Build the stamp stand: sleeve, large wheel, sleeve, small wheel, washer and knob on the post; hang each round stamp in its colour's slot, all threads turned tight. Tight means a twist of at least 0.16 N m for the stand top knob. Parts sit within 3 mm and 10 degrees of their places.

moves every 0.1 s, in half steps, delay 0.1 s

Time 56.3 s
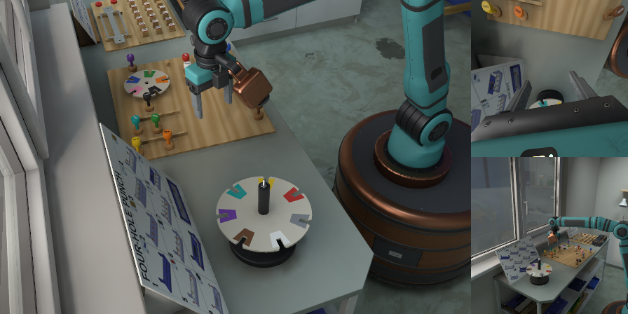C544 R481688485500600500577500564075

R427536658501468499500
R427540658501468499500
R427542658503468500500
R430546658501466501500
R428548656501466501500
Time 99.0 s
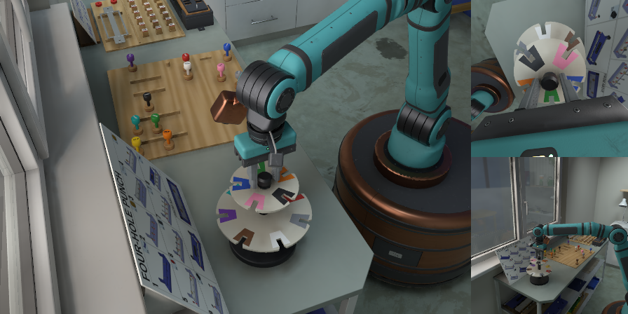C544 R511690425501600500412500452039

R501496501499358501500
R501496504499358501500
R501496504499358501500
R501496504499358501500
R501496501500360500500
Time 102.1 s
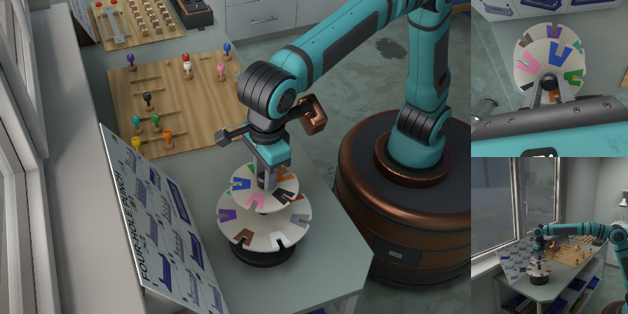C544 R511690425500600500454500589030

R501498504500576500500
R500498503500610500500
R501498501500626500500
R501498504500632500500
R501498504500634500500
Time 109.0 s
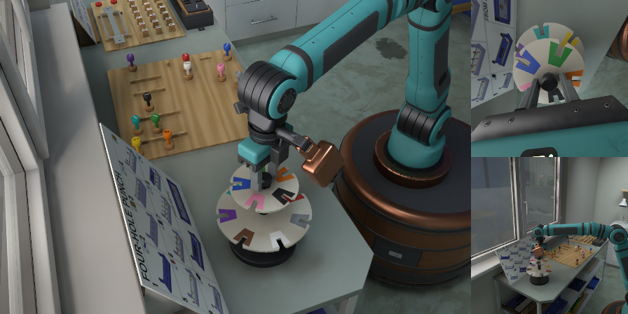C544 R511691425500600500561500579039

R501498501500358500500
R501496501500358500500
R501496501500370500500
R501496501500410500500
R501498501501452501500
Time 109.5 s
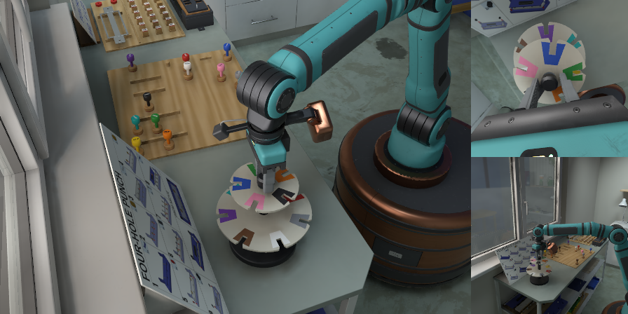C544 R511691425500600499467501594039

hold
hold
hold
R501496504500500500460
hold
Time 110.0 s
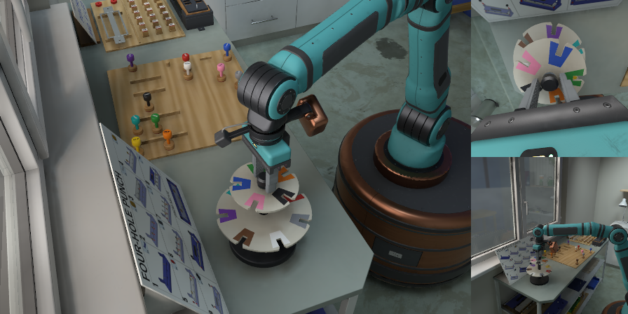C544 R511691425500600500455500589039

hold
hold
hold
R501496501500530500500
R501496501500574500500
R501496501500612500500
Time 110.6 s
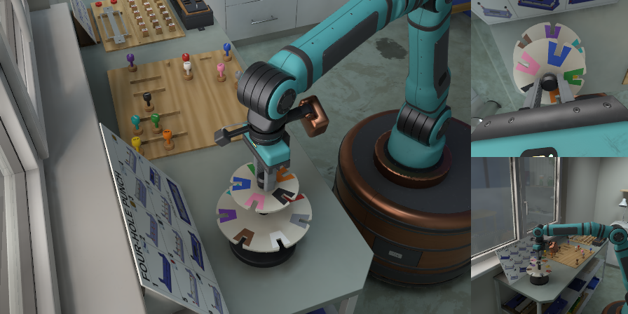C544 R511691425500600500462500593030

R501496501500632500500
R501496504500638500500
R501496504500640500500
R501496504500642500500
R501496504500642500500
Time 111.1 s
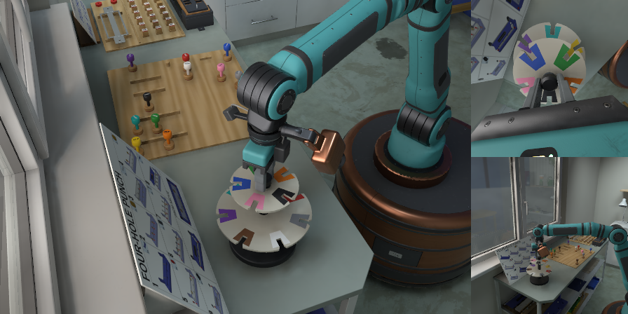C544 R511691425500600500553500585030

R501496504500642500500
R501496504500642500500
R501496504500642500500
R503496503500642500500
R503496503500642500500
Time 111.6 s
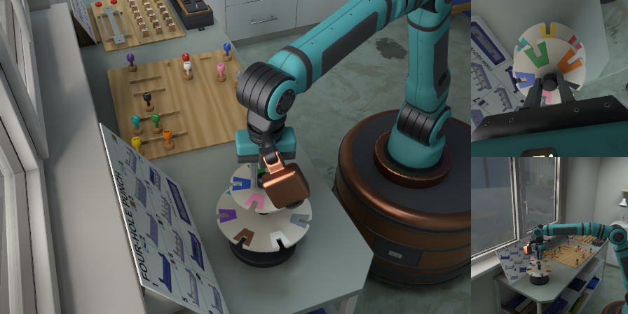C544 R510691425500600500600500498030

R503496503500642500500
R503496503500642500500
R503496503500642500500
R503496503500640500500
R503496503500640500500
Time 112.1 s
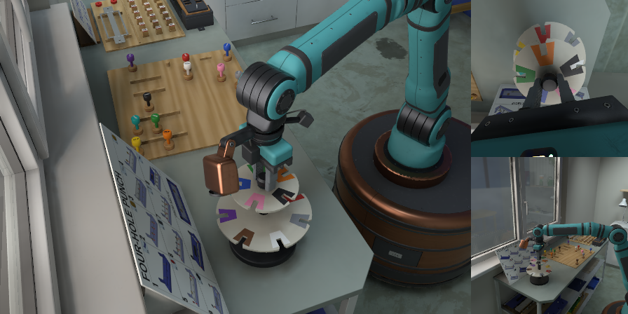C544 R510691425500600500549500413030

R503496503500642500500
R503496503500642500500
R503496503500642500500
R503496503500642500500
R503496503500642500500
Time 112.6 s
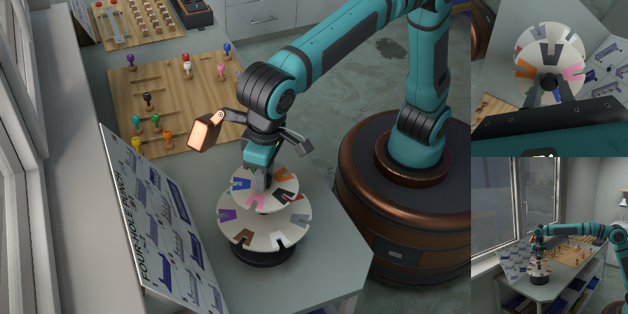C544 R510691425500600500451500413030

R503496503500642500500
R503496503501642499500
R503496503501642499500
R503496503500640500500
R503496503500640500500
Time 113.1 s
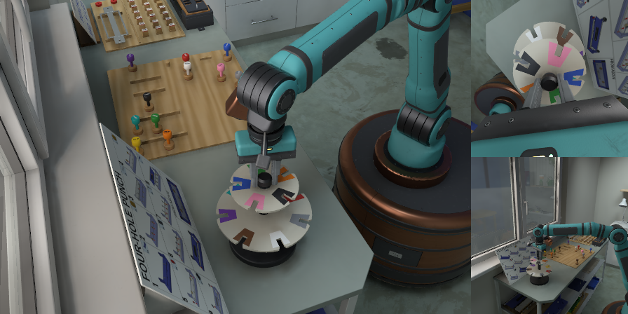C544 R510691425500600500400500497030

R503496503500612500500
R501496501500570500500
hold
hold
hold
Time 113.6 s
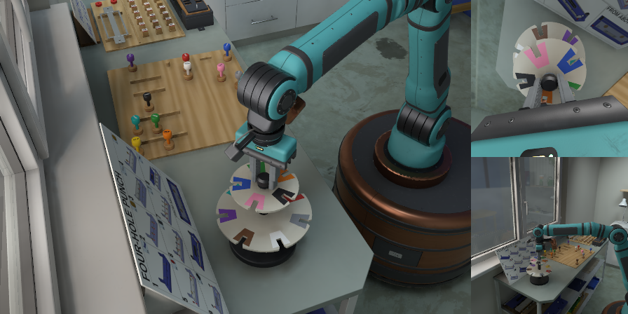C544 R511691425500600500416500555030

hold
R501496501500500500510
hold
hold
hold
R501496504500490500500
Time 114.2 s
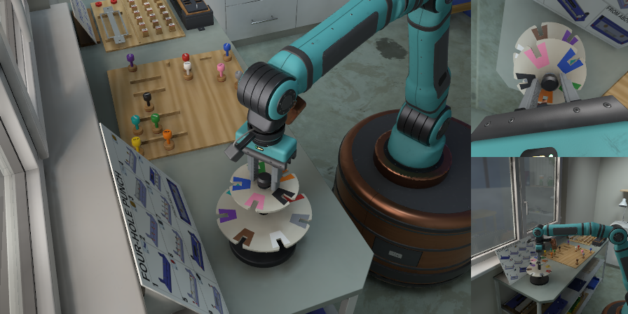C544 R511691425500600500416500555040

R501496504500450500500
R503496503500406500500
R501498501500376500500
R501498501500362500500
R501498501500360500500
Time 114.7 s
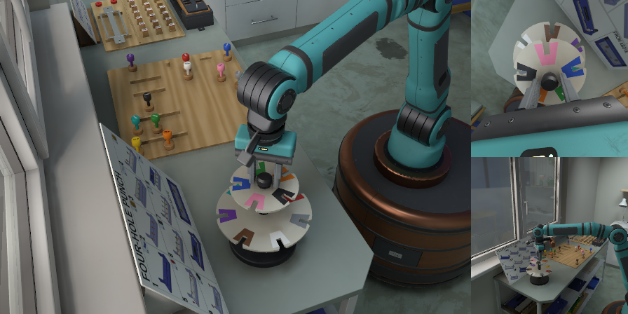C544 R511691425500600500401500516040

R503496503500358500500
R503496503500358500500
R501496504500358500500
R500498503500358500500
R500498503497358500500
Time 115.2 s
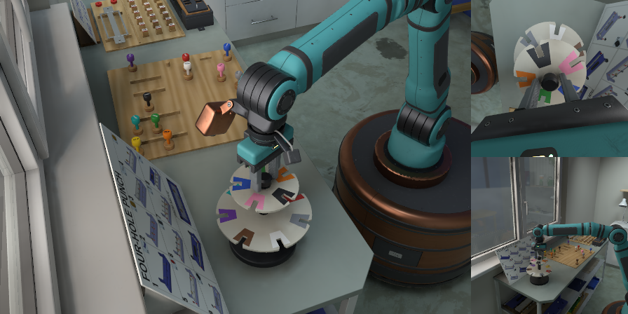C544 R511691425500600501435501424040

R501496501497358500500
R503496503497360500500
R503496503500360500500
R501498501500360500500
R500498503500358500500
